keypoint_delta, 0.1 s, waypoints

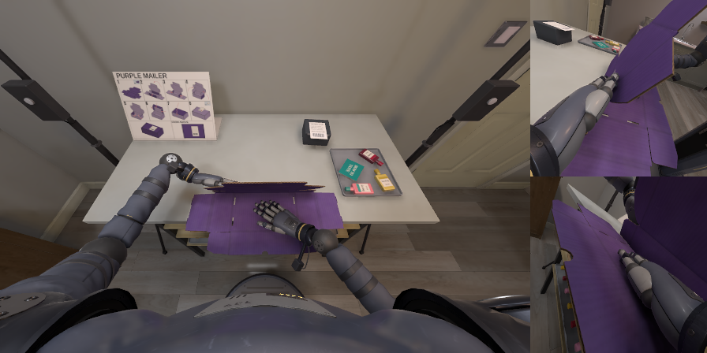R 30 674 241, -33 92 22, -71 -40 59, 30, tips 56 104 75, 26 144 96, 4 154 101, -18 145 97, -40 122 85. L -153 570 290, 37 61 -71, -90 3 -44, 28, tips 55 -104 75, 28 -141 99, 5 -153 102, -18 -145 98, -40 -121 88. Base. Head 0 54. Camera 919, 0 81 58, 100 0 0

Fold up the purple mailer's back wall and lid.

R498509503497498498518514480t500500500i501497501m498491510r499490510l499500500 L445515548516526526523504526t500500500i499498498m500500500r500500500l499498497 B500500500 E499500
